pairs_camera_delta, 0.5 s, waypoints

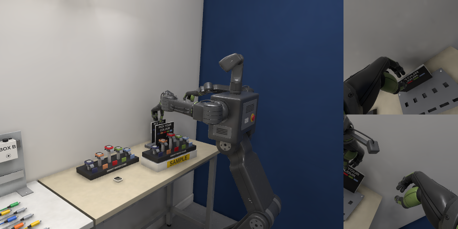R 117 -83 1968, -33 84 43, -73 -52 45, 16, tips 15 31 125, 24 62 125, 6 62 125, -10 40 66, -22 39 59. L -98 45 1882, -1 98 21, 78 14 -61, 17, tips 15 -31 125, 24 -63 125, 6 -63 125, -10 -40 66, -21 -39 60. Base. Camera 657, 3 -97 -23

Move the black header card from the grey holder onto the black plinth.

R: position x=+0 y=+0 z=+0 grip=+1 thumb thumb_x=+0 thumb_y=+0 thumb_z=+0 index index_x=+0 index_y=+0 index_z=+0 middle middle_x=+0 middle_y=+0 middle_z=+0 ring ring_x=+0 ring_y=+0 ring_z=+0 little little_x=+0 little_y=+0 little_z=+0 | L: position x=+1 y=+1 z=+0 rotation rx=+0.1 ry=+0.0 rz=+0.0 grip=-11 thumb thumb_x=+0 thumb_y=-6 thumb_z=+0 index index_x=+0 index_y=+6 index_z=+0 middle middle_x=+0 middle_y=+5 middle_z=+0 ring ring_x=+0 ring_y=+0 ring_z=+0 little little_x=+0 little_y=+0 little_z=+0 | base forward=+0 left=+0 turn_left=+0.0
